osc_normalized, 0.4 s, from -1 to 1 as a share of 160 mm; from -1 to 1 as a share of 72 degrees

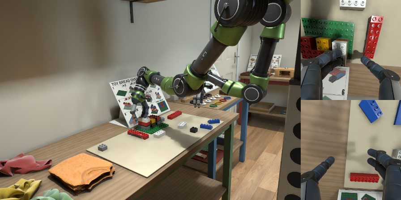R 481 -287 901, 0 1 -100, -19 98 1, 74, tips 0 -46 146, 12 45 147, -12 45 147. L 644 96 894, 1 -3 -100, 3 100 -3, 41, tips 0 31 145, 12 -27 145, -12 -27 145. Base. Camera -192 996 1317, 62 -74 -26, -77 -63 -4

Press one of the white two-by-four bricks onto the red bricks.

[0.010, 0.001, -0.005, 0.000, 0.000, 0.000, -0.19, 0.000, 0.000, 0.000, 0.000, 0.000, 0.000, 0.000, 0.000, 0.000, -0.071, -0.003, 0.158, 0.001, 0.001, -0.124, 0.26, 0.000, 0.000, 0.000, 0.000, -0.007, 0.004, 0.000, -0.007, 0.004, 0.002, 0.000, 0.000]
